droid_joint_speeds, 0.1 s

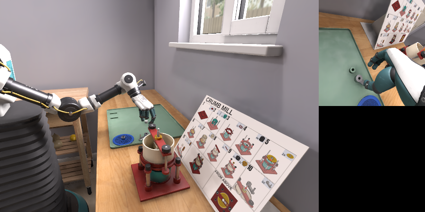R joints 49 -7 65 -39 -93 59, 629 -264 103, 0 0 -100, 45 -89 0, 37, tips 15 21 124, 24 73 126, 7 73 126, -10 40 66, -21 39 60. Torso joints 308. Base. Camera 298 -992 490, 45 82 -36, 88 -48 1

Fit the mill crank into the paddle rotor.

[-0.09, -0.02, -0.44, -0.16, 0.18, 0.66, 0.61, 0.000, 0.000, 0.000, 0.000, 0.000, 0.000, 0.000, 0.000, 0.000, 0.000, 0.000, 0.000, 0.000, 0.000, 0.000, 0.000, 0.000, 0.000, 0.00]
